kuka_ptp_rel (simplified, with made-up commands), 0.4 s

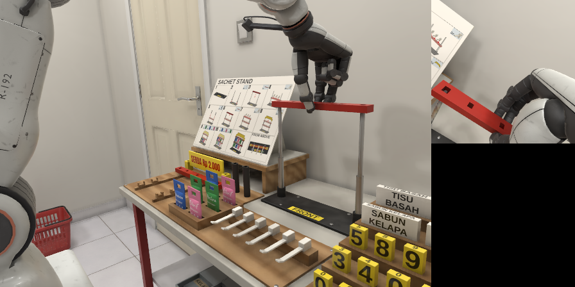R joints 7 14 82 -6 49 -23, 748 -40 285, 9 1 -100, 100 -1 9, 22, tips 21 44 176, 33 88 178, 9 88 177, -15 61 80, -31 59 72. Torso joints 382. Base. Camera 89 -515 376, 57 79 -22, 80 -60 -7

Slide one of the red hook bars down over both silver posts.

PTP_REL {A1 0.00, A2 -0.06, A3 1.23, A4 0.55, A5 -1.37, A6 0.17}
GRIP(7.6)
